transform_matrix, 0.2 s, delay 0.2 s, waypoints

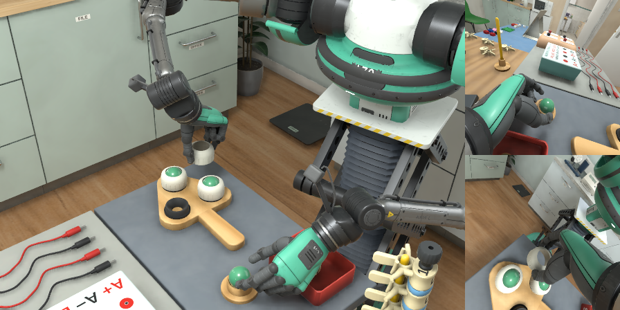R 363 -245 94, 0 0 -100, -100 0 0, 50, tips 15 12 124, 23 77 126, 7 78 125, -10 43 57, -22 42 52. L 553 12 54, 18 -75 -64, -97 -24 1, 30, tips 15 -16 125, 16 -79 126, 6 -44 74, -10 -40 66, -21 -39 60. Base. Camera 1106 372 767, -66 -48 -58, -59 81 1
right matrix: 0.003 -1.000 -0.002 0.363 -1.000 -0.003 -0.001 -0.245 0.001 0.002 -1.000 0.094; gripper: 0.050; thumb: 0.015 0.012 0.124; index: 0.023 0.077 0.126; middle: 0.007 0.078 0.125; ring: -0.010 0.043 0.057; little: -0.022 0.042 0.052
left matrix: 0.159 -0.971 0.178 0.553 -0.619 -0.239 -0.748 0.012 0.769 0.009 -0.639 0.054; gripper: 0.030; thumb: 0.015 -0.016 0.125; index: 0.016 -0.079 0.126; middle: 0.006 -0.044 0.074; ring: -0.010 -0.040 0.066; little: -0.021 -0.039 0.060
base: 0.000 0.000 0.000

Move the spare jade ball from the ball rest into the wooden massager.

right matrix: 0.002 -1.000 0.001 0.363 -1.000 -0.002 0.005 -0.245 -0.005 -0.001 -1.000 0.094; gripper: 0.035; thumb: 0.015 0.021 0.123; index: 0.023 0.074 0.124; middle: 0.007 0.073 0.124; little: -0.021 0.041 0.052
left matrix: 0.170 -0.968 0.187 0.555 -0.622 -0.252 -0.742 -0.001 0.765 0.010 -0.644 0.034; gripper: 0.006; thumb: 0.015 -0.026 0.125; index: 0.016 -0.066 0.125; ring: -0.010 -0.040 0.065
base: 0.000 0.000 0.001
